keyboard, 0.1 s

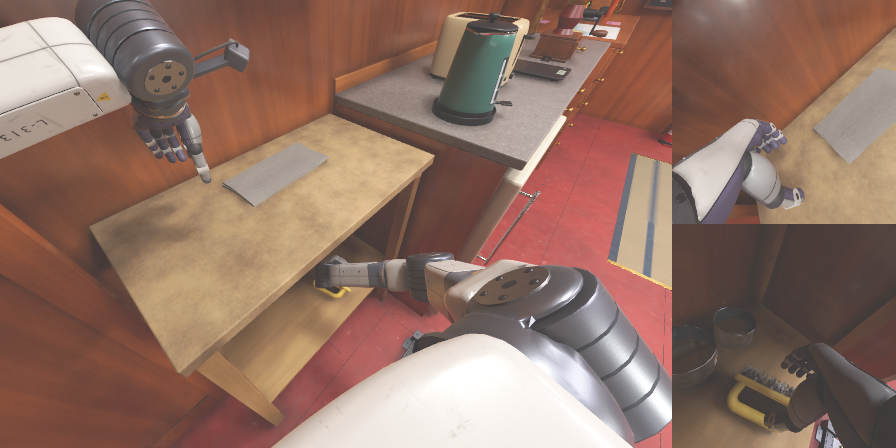R -20 843 534, -16 98 11, 51 -2 86, 68, tips 15 5 125, 21 88 126, 4 88 125, -13 88 122, -27 87 110. L -247 257 389, -1 100 2, 64 3 -77, 70, tips 15 -4 124, 21 -89 125, 4 -90 125, -12 -90 121, -28 -92 108. Base. Camera 946, 0 73 69, 100 0 0

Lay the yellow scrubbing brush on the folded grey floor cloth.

R> d4 f1 w3 x1
